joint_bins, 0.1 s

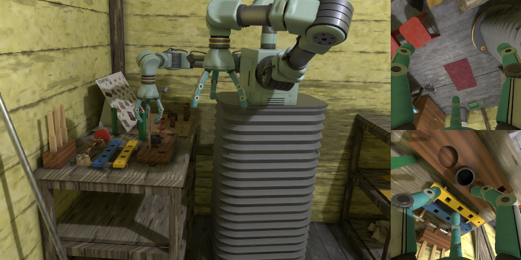R joints 91 15 -88 89 -127 113 121, 510 -23 906, 0 -1 -100, -11 99 -1, 59, tips 0 -38 146, 33 19 146, -33 19 147. L joints 6 116 14 127 -93 109 -87, 288 392 1069, 0 0 -100, 0 -100 0, 142, tips 0 82 147, 71 -41 147, -71 -41 147. Torso joints 301. Base. Camera 441 1311 1253, -10 -95 -29, -100 9 3

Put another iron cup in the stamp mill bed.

131 136 126 126 131 129 117 110 128 127 128 128 128 128 128 129 128 128 128 128 128 128 128 128 255 128 128 128 128 128 128 128 128 128 128 128 128 128
